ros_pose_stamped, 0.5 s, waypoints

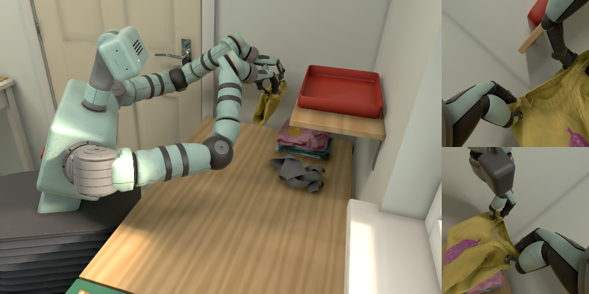R 680 113 240, 39 11 -91, 88 25 41, 0, tips 18 36 102, 16 50 105, 4 47 104. L 740 221 240, 40 -6 -91, -90 13 -41, 2, tips 10 -36 103, 17 -49 104, 4 -51 105. Base. Camera 279 -980 723, 18 84 -52, 98 -20 2
right_pose: {position: {x: 0.6804, y: 0.1128, z: 0.2399}, orientation: {x: 0.589, y: 0.781, z: 0.167, w: 0.127}}
right_gripper: {position: 0.0000}
right_thumb: {thumb_x: 0.0180, thumb_y: 0.0364, thumb_z: 0.1022}
right_index: {index_x: 0.0156, index_y: 0.0504, index_z: 0.1051}
right_middle: {middle_x: 0.0035, middle_y: 0.0471, middle_z: 0.1038}
left_pose: {position: {x: 0.7396, y: 0.2212, z: 0.2398}, orientation: {x: -0.642, y: 0.738, z: -0.158, w: 0.135}}
left_gripper: {position: 0.0015}
left_thumb: {thumb_x: 0.0095, thumb_y: -0.0357, thumb_z: 0.1025}
left_index: {index_x: 0.0166, index_y: -0.0488, index_z: 0.1044}
left_middle: {middle_x: 0.0043, middle_y: -0.0509, middle_z: 0.1050}
base: {forward: 0.0000, left: 0.0000, turn_left: 0.000}

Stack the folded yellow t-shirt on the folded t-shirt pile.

right_pose: {position: {x: 0.7621, y: 0.1063, z: 0.2082}, orientation: {x: 0.587, y: 0.775, z: 0.186, w: 0.141}}
right_thumb: {thumb_x: 0.0152, thumb_y: 0.0503, thumb_z: 0.0958}
right_index: {index_x: 0.0167, index_y: 0.0361, index_z: 0.0996}
right_middle: {middle_x: 0.0037, middle_y: 0.0435, middle_z: 0.1021}
left_pose: {position: {x: 0.8218, y: 0.2148, z: 0.2085}, orientation: {x: -0.638, y: 0.737, z: -0.169, w: 0.149}}
left_gripper: {position: 0.0000}
left_thumb: {thumb_x: 0.0149, thumb_y: -0.0516, thumb_z: 0.0956}
left_index: {index_x: 0.0165, index_y: -0.0381, index_z: 0.0998}
left_middle: {middle_x: 0.0042, middle_y: -0.0440, middle_z: 0.1018}
